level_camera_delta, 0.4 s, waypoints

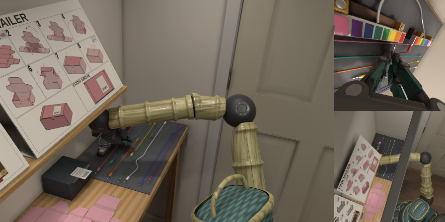R -132 728 1048, 30 76 57, 23 -64 73, 6. Base. Camera 763, 3 48 88, 100 -6 0

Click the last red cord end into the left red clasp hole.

R495498505500500500494 B500500500
